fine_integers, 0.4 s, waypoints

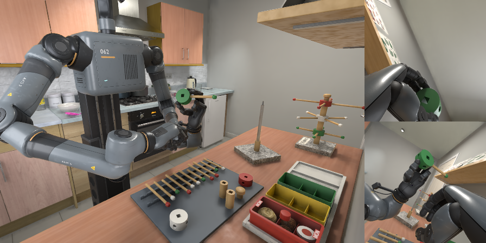R 475 -21 213, -3 71 -71, 22 70 68, 22, tips 16 28 123, 25 66 124, 6 66 124, -13 40 66. L 426 79 353, -7 -76 65, -46 -56 -69, 46, tips 17 -13 124, 26 -75 124, 6 -75 124, -14 -43 56. Base. Camera 873 -457 474, -62 72 -30, 76 65 0
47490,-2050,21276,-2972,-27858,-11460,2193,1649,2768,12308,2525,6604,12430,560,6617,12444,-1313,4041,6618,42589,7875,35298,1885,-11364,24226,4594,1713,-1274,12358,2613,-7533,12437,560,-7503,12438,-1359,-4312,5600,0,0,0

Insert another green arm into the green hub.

45323,-2600,12276,-2760,-29851,-7497,2179,1640,2780,12307,2487,6596,12428,560,6685,12453,-1339,4083,6514,40578,9441,34298,334,-13555,26103,3113,2265,-5677,11043,2500,-5601,11949,560,-5558,11824,-1349,-4316,5592,-2,0,3
